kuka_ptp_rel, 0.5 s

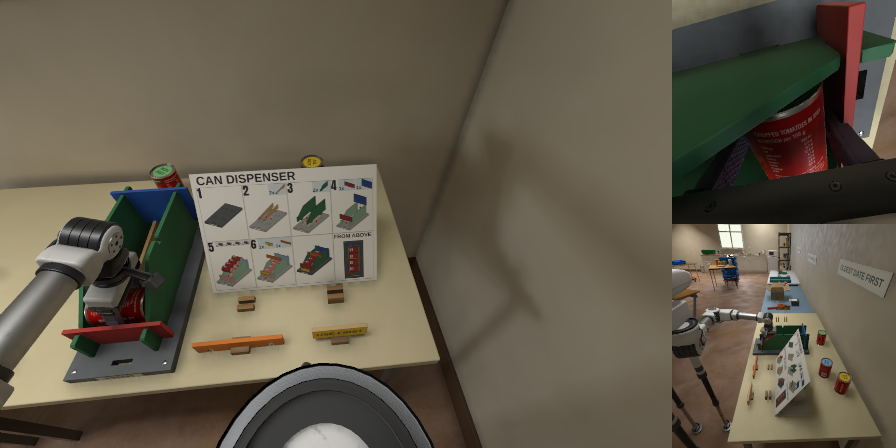R joints -101 87 95 105 109 88 84, 568 423 80, -1 27 -96, -100 -1 0, 81. Torso joints 661. Base. Head -5 48. Camera 248 -7 651, 67 -6 -74, -9 -100 0

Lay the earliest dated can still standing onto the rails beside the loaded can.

PTP_REL {A1 -0.17, A2 5.52, A3 -6.18, A4 0.36, A5 -6.97, A6 4.30, A7 1.18}
GRIP(81.4)
